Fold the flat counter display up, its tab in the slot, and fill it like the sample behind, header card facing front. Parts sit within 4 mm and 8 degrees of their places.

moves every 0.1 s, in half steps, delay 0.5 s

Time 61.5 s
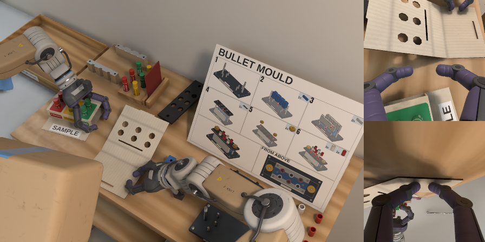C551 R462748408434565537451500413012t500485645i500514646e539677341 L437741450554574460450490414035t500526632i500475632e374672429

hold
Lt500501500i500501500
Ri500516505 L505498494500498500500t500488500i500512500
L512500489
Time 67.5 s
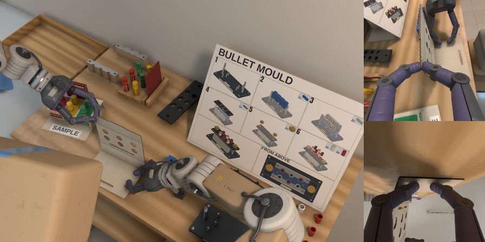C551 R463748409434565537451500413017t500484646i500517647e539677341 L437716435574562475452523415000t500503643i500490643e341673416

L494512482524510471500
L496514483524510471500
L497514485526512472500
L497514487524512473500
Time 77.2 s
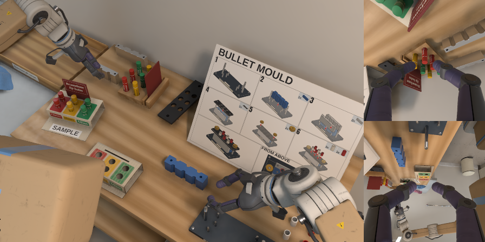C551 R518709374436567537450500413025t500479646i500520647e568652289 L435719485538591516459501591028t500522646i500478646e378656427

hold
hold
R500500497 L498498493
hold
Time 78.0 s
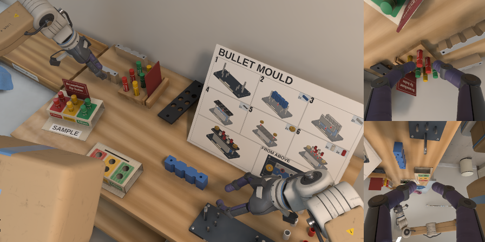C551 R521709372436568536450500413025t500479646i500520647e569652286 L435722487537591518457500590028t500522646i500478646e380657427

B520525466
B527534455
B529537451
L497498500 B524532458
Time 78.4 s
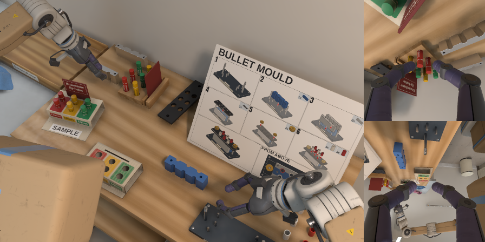C551 R521709372436568536450500413025t500479646i500520647e569652286 L435722486537591518457500590028t500522646i500478646e379657427

B517522471
hold
hold
hold
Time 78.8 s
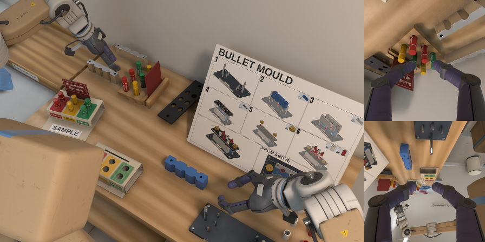C551 R523709376439567542443500418025t500479646i500520647e562652287 L447722497539591514466500594028t500522646i500478646e387658444

hold
hold
hold
hold
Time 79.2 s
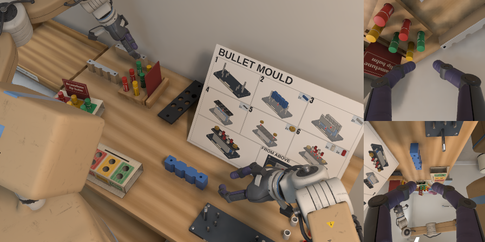C551 R524709381443568547436500424025t500479646i500520647e556652287 L460722509540591510474500597028t500522646i500478646e394657460

hold
hold
hold
L500512497
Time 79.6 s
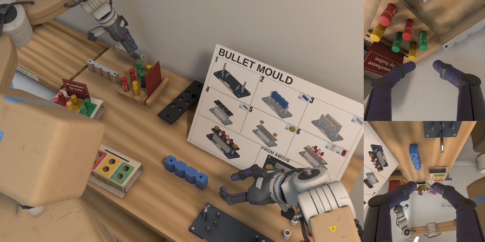C551 R524709380443568547436500423025t500479646i500520647e556652287 L460722508540591511474500597028t500522646i500478646e394657460

L500526497
L498532496
L498532496
L501530496
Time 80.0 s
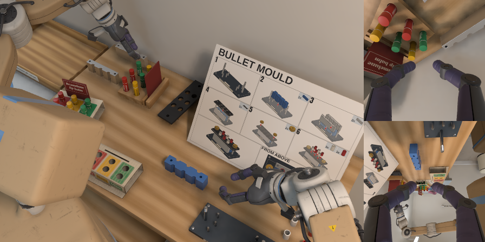C551 R524709380443568547436500423025t500479646i500520647e556652287 L460722508540591511474500597028t500522646i500478646e394657460

L500528497
L500524497
L498520496
L498510496
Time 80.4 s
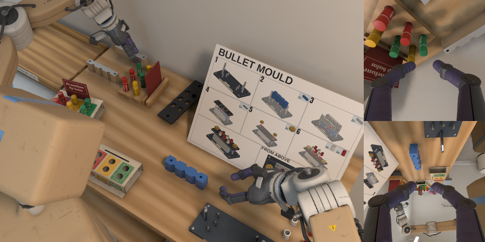C551 R524709380443568547436500423025t500479646i500520647e556652287 L460728508540591511474500597028t500522646i500478646e393661461

hold
hold
hold
Lt500494500i500505500
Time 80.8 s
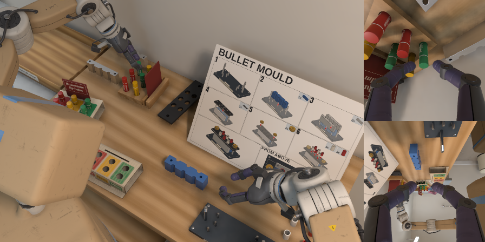C551 R524709380443568547436500423025t500479646i500520647e556652287 L460734508540591511474500597028t500522646i500478646e393664461

hold
Lt500494499
Lt500494500i500505500
Lt500494500i500505500
Li500505500
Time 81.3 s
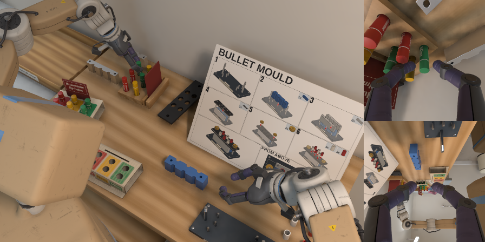C551 R524709380443568547436500423025t500479646i500520647e556652287 L460736507540591511474500597028t500522646i500478646e393665461

Lt500498499i500503499
Lt500495497i500509496
Lt500491495i500515493
hold
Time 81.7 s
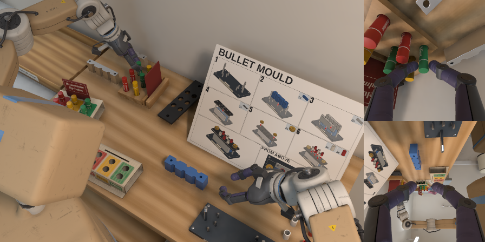C551 R524709380443568547436500423025t500479646i500520647e556652287 L460736508540591511474500597015t500514646i500483647e393665461

L500486497t500490496
L498462496i500514495
L498442493
L499428486
L497422472500510500500
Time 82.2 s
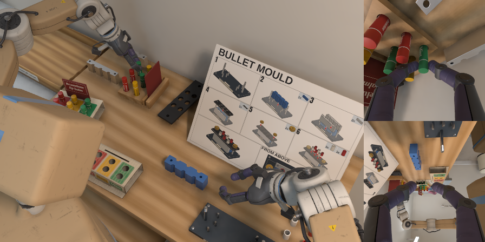C551 R524709380443568547436500423025t500479646i500520647e556652287 L460736508540591511474500597012t500513646i500485646e393665461

L497420453500526500500
L495432431500540500500e489452486
L493454411499552502500e477460487
L490474399499558502500
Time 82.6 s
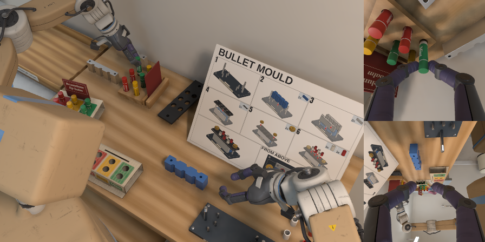C551 R524709380443568547436500423025t500479646i500520647e556652287 L460729507540591511474500597011t500513646i500485646e393661461

L492488396499558502500
L494498394499558502500e482488493
L494504394497556500500e487488494
L494508394497554500500e494496498
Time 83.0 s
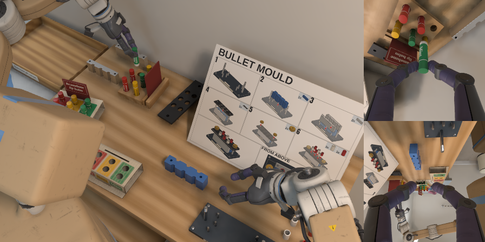C551 R524709380443567547436500423025t500479646i500520647e556652287 L460713498541591505490499600011t500513646i500485646e390652458

L492510393498554499500
L494512394498554499500
L494514394499556502500
L494516394499554502500
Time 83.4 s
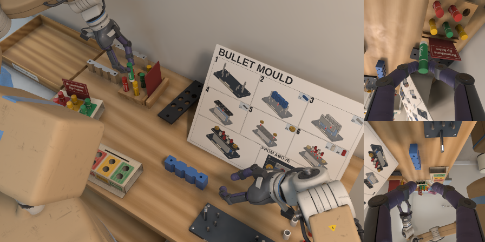C551 R524709380443568547436500423025t500479646i500520647e556652287 L458710476539591488533499595011t500513646i500485646e383648457

L495518392497554500500
L495520392497556500500
L494520397498556499500
L496522398498556499500
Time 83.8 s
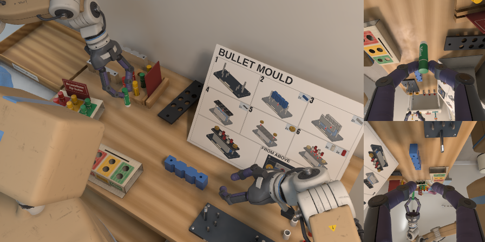C551 R524709380443568547436500423025t500479646i500520647e556652287 L457712453531591474567499574011t500513646i500485646e381648456

L496524404499554502500
L496526419499542502500
L495526439498524499500
L497518466498510499500
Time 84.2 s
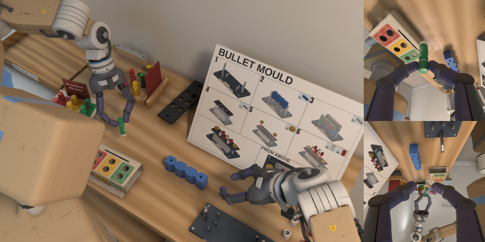C551 R524709380443568547436500423025t500479646i500520647e556652287 L456717431517592464591500542011t500513646i500485646e387647456

L496508486
L497500497498500499500
hold
hold
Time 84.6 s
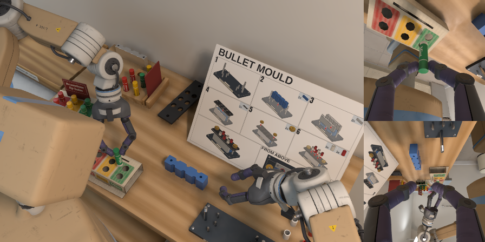C551 R524709379443567547436500423025t500479646i500520647e556652288 L454722410501592460600501505011t500513646i500485646e400647455

hold
hold
L497498500
hold
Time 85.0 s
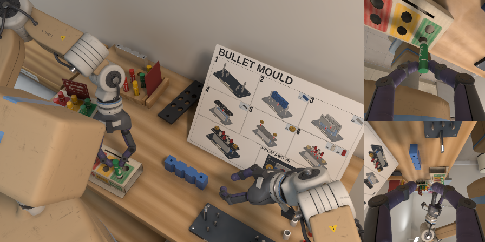C551 R524709379443567547436500423025t500479646i500520647e556652287 L454725406500591460600500500011t500513646i500485646e403649455

L497498500
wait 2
L499504502499500502500
L497508503497500503500
L497508503499500504500
L497506500
L498510499500500500500
L497514497
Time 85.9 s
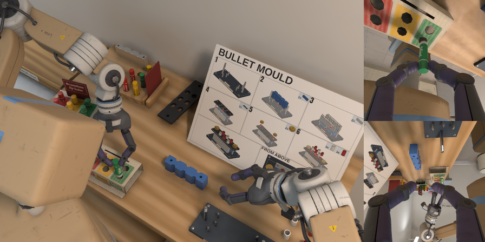C551 R524709379443567547436500423025t500479646i500520647e556652287 L454725406500591459600500500011t500513646i500485646e402649455

L497520497
L498526499
L497526500
L497524500
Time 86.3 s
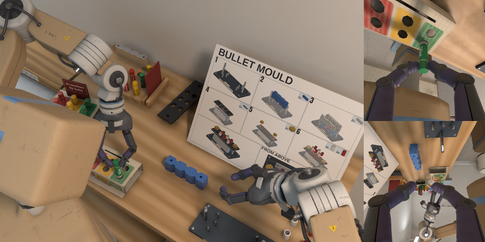C551 R524709380443567547436500423025t500479646i500520647e556652287 L454727407498591458600503500011t500513646i500485646e404650455

L497516500
L498510499
hold
hold
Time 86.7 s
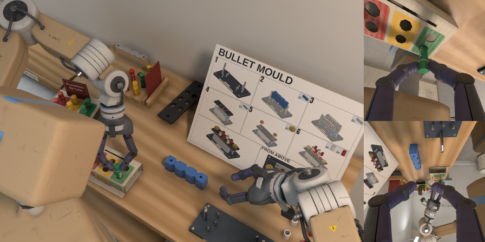C551 R524709379443567547436500423025t500479646i500520647e556652287 L454732407498591458600502500011t500513646i500485646e405653456

hold
Lt500493497i500511496
Lt500498499i500504499
Lt500501500i500499500
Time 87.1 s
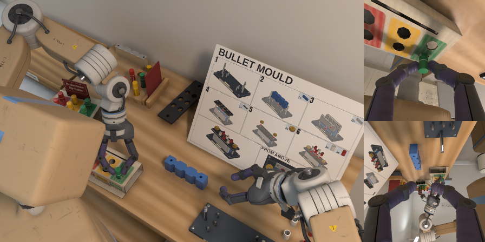C551 R524709380443567547436500423025t500479646i500520647e556652287 L454736407498591458600502500011t500513646i500485646e406655457

Lt500503500i500497500
Lt500505500i500495500
Lt500509500i500493500
Lt500507500i500495500
Li500498500
L497494500
L498476506
L499456514500494500500e484472495
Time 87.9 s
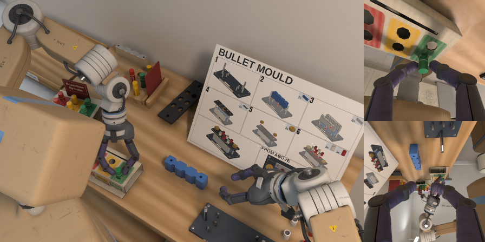C551 R524709379443567547436500423025t500479646i500520647e556652287 L454736407498591458600502500022t500518646i500480647e406655457

L502454538500474500500
L503462562500454500500
L504468583501442498500
L504472593501440498500
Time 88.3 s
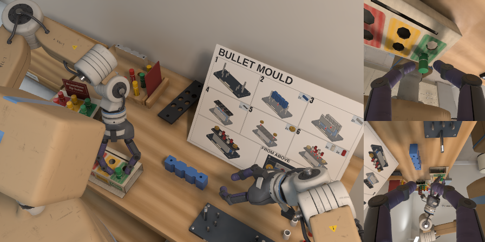C551 R524709379443567547436500423025t500479646i500520647e556652287 L454735407498591458600502500028t500523646i500478647e406655457

L505472598501438498500
L507474599500436500500
L510476601502436501500
L509478603503436500500
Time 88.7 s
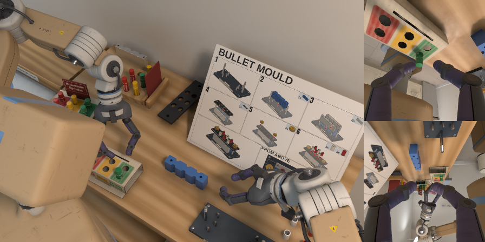C551 R524709379443567547436500423025t500479646i500520647e556652287 L455727418508591459597502524028t500523646i500478647e397651457

L509480600503438500500e487496497
L509482603503436500500e497494497
L511486600503438500500e508496499
L511490600503436500500
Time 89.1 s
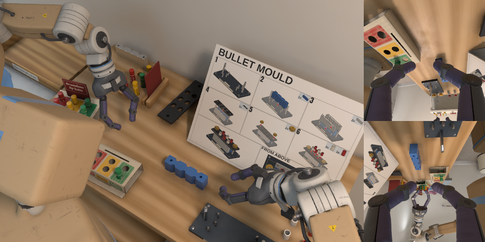C551 R524709380443567547436500423025t500479646i500520647e556652287 L458721440527591467575502566028t500523646i500478647e384653459

L511494597503436500500
L511504594504436501500
L510522583503444503500
L510538570502454501500
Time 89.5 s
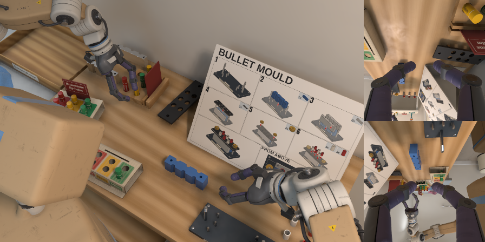C551 R524709380443568547436500423025t500479646i500520647e556652287 L460717466539591486531502595028t500523646i500478647e380652458

L507546545503472500500
L504544521
L501526506
hold
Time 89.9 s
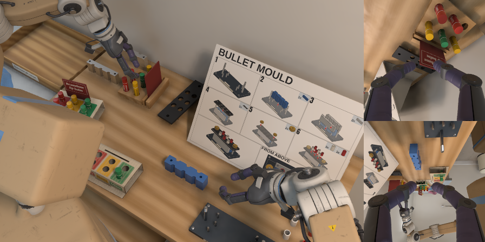C551 R524709380443568547436500423025t500479646i500520647e556652287 L462718485541591503490501600028t500523646i500478647e383653459

hold
hold
hold
hold
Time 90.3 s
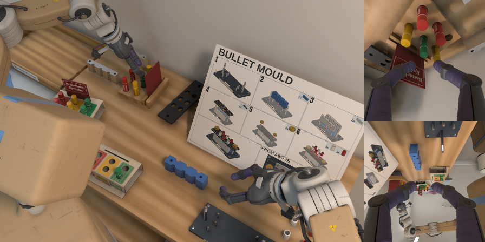C551 R524709380443568547436500423025t500479646i500520647e556652287 L463728494539591510473500596028t500523646i500478647e388658460

L501496496
hold
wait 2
L498514496
L498530496
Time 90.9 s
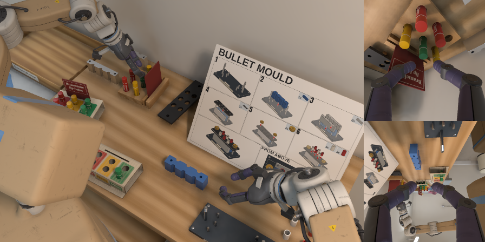C551 R524709380443568547436500423025t500479646i500520647e556652287 L464728494539591511474500596028t500523646i500478647e388658460

L497534497
L498528499
L500516497
hold
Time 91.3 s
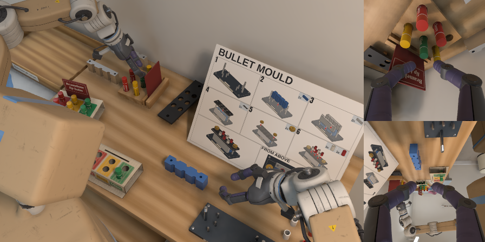C551 R524709380443568547436500423025t500479646i500520647e556652287 L464728494539591511474500597028t500523646i500478647e388658460

L497498497
hold
hold
hold
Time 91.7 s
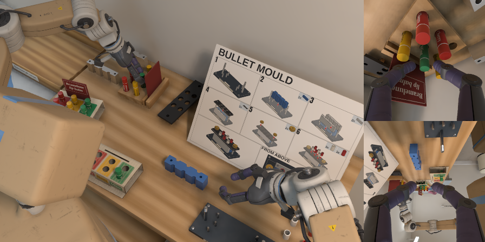C551 R524709380443568547436500423025t500479646i500520647e556652287 L464735494539591511474500597028t500523646i500478647e388662461

Lt500495500i500505500
hold
Li500505500
Lt500495500i500505500
Lt500495500i500505500
Li500505500
Lt500499500i500501500
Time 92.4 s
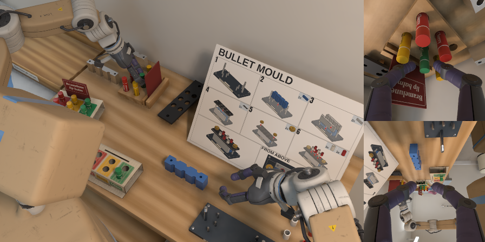C551 R524709380443568547436500423025t500479646i500520647e556652287 L464736494539591511474500597027t500522646i500479647e388662461

Lt500497498i500507497
Lt500493497i500512495
Lt500490496i500515494
L500484497i500513494
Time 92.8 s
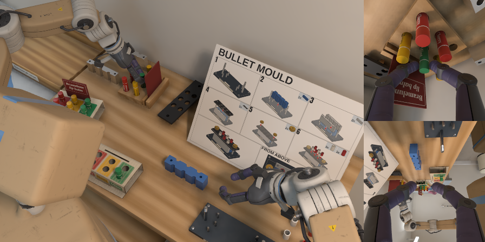C551 R524709380443568547436500423025t500479646i500520647e556652287 L464736494539591511474500597014t500515646i500485647e388662461

L500460497i500513494
L498438493
L497422487i500513495e505456488
L497416472500512500500
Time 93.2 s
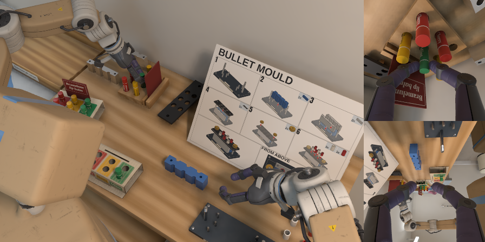C551 R524709380443568547436500423025t500479646i500520647e556652287 L464736494539591511474500597012t500515646i500486646e388662461

L495416449500534500500
L491434428499550502500
L491458413499560502500
L490482401500566500500
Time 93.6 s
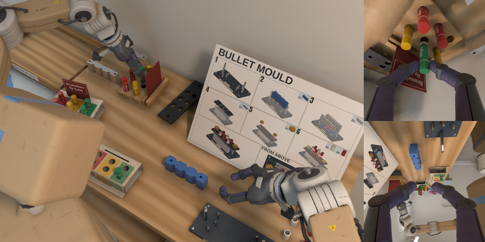C551 R524709380443568547436500423025t500479646i500520647e556652287 L464726493540591511474500596011t500514646i500487646e387659460

L490498396500568500500
L489506390499568502500
L490512389499568502500
L492516390497566500500e517496498
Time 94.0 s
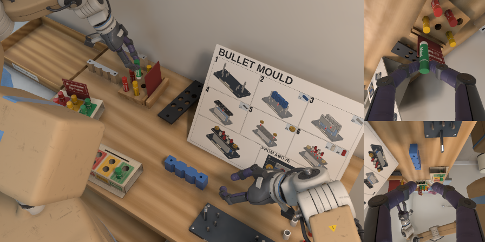C551 R524709380443567547436500423025t500479646i500520647e556652287 L462710479541591498506499600012t500514646i500486646e384649457

L492520390497566500500
L491522392499566502500
L492526393499568502500
L492528396498566499500
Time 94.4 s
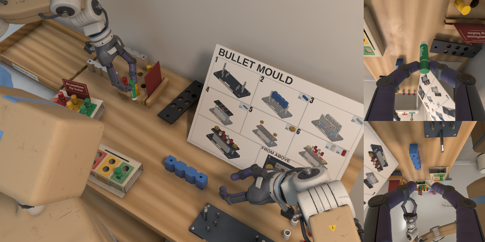C551 R524709380443568547436500423025t500479646i500520647e556652287 L461711458536592482548499588012t500514646i500486646e382649457

L493530401498564499500
L493530420497552500500
L494530441497532500500
L496522463498514499500
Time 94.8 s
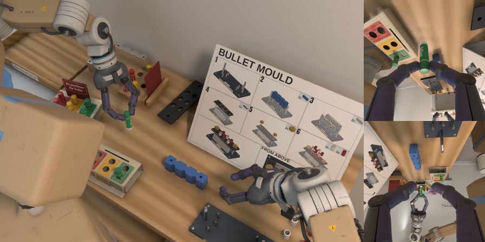C551 R524709380443568547436500423025t500479646i500520647e556652287 L459716435522592467584500555012t500514646i500486646e386648457

L496510486
hold
hold
hold
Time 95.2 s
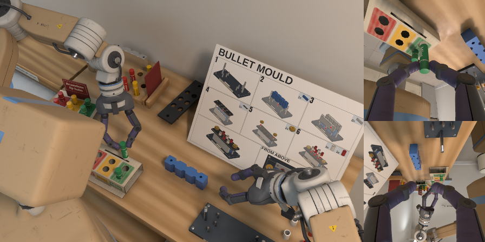C551 R524709379443567547436500423025t500479646i500520647e556652287 L458723416506592460599500516012t500514646i500486646e397648456

hold
hold
L497498500
hold
